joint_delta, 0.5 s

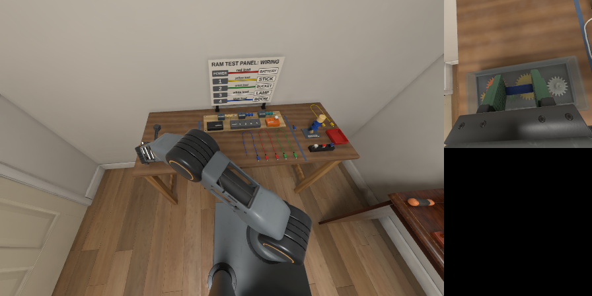R joints -60 53 79 -66 38 -76, 466 481 92, 69 6 -72, 10 -99 2, 43. Torso joints 467. Base. Camera 12 167 724, 58 0 -82, 1 -100 0

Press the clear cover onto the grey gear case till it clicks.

R496503512457500549491 B500500500
